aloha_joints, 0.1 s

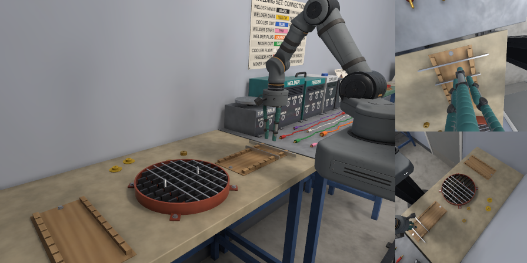R joints 51 -48 28 121 -9 37 47, 474 -138 82, 0 1 -100, -87 -50 0, 28. Torso joints 792. Base. Camera -124 810 440, 72 -63 -30, -66 -75 -1
[0.889, -0.834, 0.483, 2.104, -0.155, 0.649, 0.820, 0.22, 0.792, 0.000, 0.000, 0.000]

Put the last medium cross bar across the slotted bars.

[0.920, -0.809, 0.539, 2.099, -0.154, 0.588, 0.795, 0.22, 0.792, 0.000, 0.000, 0.000]
